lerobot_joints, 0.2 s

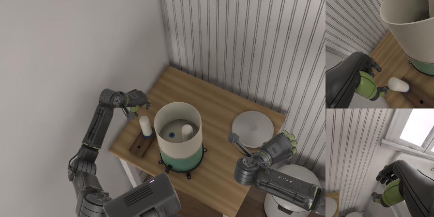R joints 115 53 -97 138 47 -108 122, 460 -233 496, 53 -3 -85, 64 -64 42, 31, tips 15 24 125, 21 70 125, 4 70 125, -13 70 122, -27 72 109. L joints 34 38 -10 86 56 -80 -24, 555 329 241, 0 1 -100, -85 53 0, 26, tips 15 -18 125, 15 -75 126, 6 -44 74, -9 -40 66, -21 -39 60. Torso joints 474. Base. Camera -187 -221 1771, 44 26 -86, 36 -93 -10
{"right_j1.pos": 115.2, "right_j2.pos": 53.1, "right_j3.pos": -96.8, "right_j4.pos": 138.0, "right_j5.pos": 47.3, "right_j6.pos": -107.5, "right_j7.pos": 121.8, "right_grip.pos": 32, "right_thumb_x.pos": 15.0, "right_thumb_y.pos": 23.8, "right_thumb_z.pos": 124.6, "right_index_x.pos": 21.0, "right_index_y.pos": 70.0, "right_index_z.pos": 125.0, "right_middle_x.pos": 4.2, "right_middle_y.pos": 69.7, "right_middle_z.pos": 125.4, "right_ring_x.pos": -12.6, "right_ring_y.pos": 70.5, "right_ring_z.pos": 121.6, "right_little_x.pos": -27.5, "right_little_y.pos": 72.2, "right_little_z.pos": 109.0, "left_j1.pos": 33.8, "left_j2.pos": 37.8, "left_j3.pos": -10.4, "left_j4.pos": 85.7, "left_j5.pos": 56.1, "left_j6.pos": -80.0, "left_j7.pos": -24.2, "left_grip.pos": 27, "left_thumb_x.pos": 15.0, "left_thumb_y.pos": -18.1, "left_thumb_z.pos": 124.8, "left_index_x.pos": 15.5, "left_index_y.pos": -74.6, "left_index_z.pos": 126.0, "left_middle_x.pos": 5.8, "left_middle_y.pos": -43.8, "left_middle_z.pos": 74.3, "left_ring_x.pos": -9.5, "left_ring_y.pos": -40.4, "left_ring_z.pos": 65.7, "left_little_x.pos": -21.4, "left_little_y.pos": -39.1, "left_little_z.pos": 59.7, "t1.pos": 473.5, "forward.pos": 0.0, "left.pos": 0.0, "turn_left.pos": 0.0}

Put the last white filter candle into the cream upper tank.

{"right_j1.pos": 115.2, "right_j2.pos": 53.1, "right_j3.pos": -96.8, "right_j4.pos": 138.0, "right_j5.pos": 47.3, "right_j6.pos": -107.5, "right_j7.pos": 121.8, "right_grip.pos": 33, "right_thumb_x.pos": 15.0, "right_thumb_y.pos": 23.0, "right_thumb_z.pos": 124.6, "right_index_x.pos": 20.7, "right_index_y.pos": 70.5, "right_index_z.pos": 125.1, "right_middle_x.pos": 4.8, "right_middle_y.pos": 69.1, "right_middle_z.pos": 124.6, "right_ring_x.pos": -12.5, "right_ring_y.pos": 70.3, "right_ring_z.pos": 121.5, "right_little_x.pos": -27.3, "right_little_y.pos": 72.5, "right_little_z.pos": 109.1, "left_j1.pos": 31.9, "left_j2.pos": 37.0, "left_j3.pos": -10.5, "left_j4.pos": 82.9, "left_j5.pos": 56.1, "left_j6.pos": -76.4, "left_j7.pos": -27.5, "left_grip.pos": 34, "left_thumb_x.pos": 15.0, "left_thumb_y.pos": -13.9, "left_thumb_z.pos": 124.5, "left_index_x.pos": 14.6, "left_index_y.pos": -79.8, "left_index_z.pos": 125.9, "left_middle_x.pos": 5.8, "left_middle_y.pos": -43.7, "left_middle_z.pos": 74.3, "left_ring_x.pos": -9.5, "left_ring_y.pos": -40.4, "left_ring_z.pos": 65.8, "left_little_x.pos": -21.3, "left_little_y.pos": -38.9, "left_little_z.pos": 59.5, "t1.pos": 473.5, "forward.pos": -0.1, "left.pos": 0.0, "turn_left.pos": 0.0}
